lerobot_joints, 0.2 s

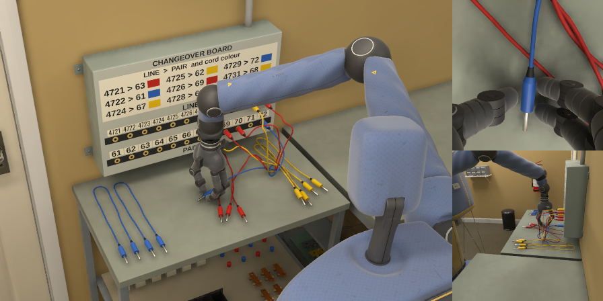R joints 110 20 -124 89 -63 18 -41, 855 -93 22, 2 1 -100, -94 -34 -2, 18, tips 0 -22 177, 15 19 178, -15 19 178. Torso joints 597. Base. Camera -484 616 1312, 69 -40 -60, -48 -88 3
{"j1.pos": 110.0, "j2.pos": 20.1, "j3.pos": -123.9, "j4.pos": 89.4, "j5.pos": -62.6, "j6.pos": 17.6, "j7.pos": -41.3, "grip.pos": 12, "thumb_x.pos": 0.0, "thumb_y.pos": -21.7, "thumb_z.pos": 176.6, "index_x.pos": 15.2, "index_y.pos": 18.9, "index_z.pos": 177.6, "middle_x.pos": -15.2, "middle_y.pos": 19.1, "middle_z.pos": 177.5, "t1.pos": 596.6, "forward.pos": 0.0, "left.pos": 0.0, "turn_left.pos": 0.0}

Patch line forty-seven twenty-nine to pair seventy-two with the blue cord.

{"j1.pos": 109.8, "j2.pos": 20.1, "j3.pos": -124.0, "j4.pos": 89.4, "j5.pos": -62.5, "j6.pos": 17.3, "j7.pos": -41.3, "grip.pos": 6, "thumb_x.pos": 0.0, "thumb_y.pos": -17.3, "thumb_z.pos": 176.6, "index_x.pos": 15.2, "index_y.pos": 14.9, "index_z.pos": 178.5, "middle_x.pos": -15.2, "middle_y.pos": 15.1, "middle_z.pos": 178.5, "t1.pos": 596.3, "forward.pos": 0.0, "left.pos": 0.0, "turn_left.pos": 0.0}
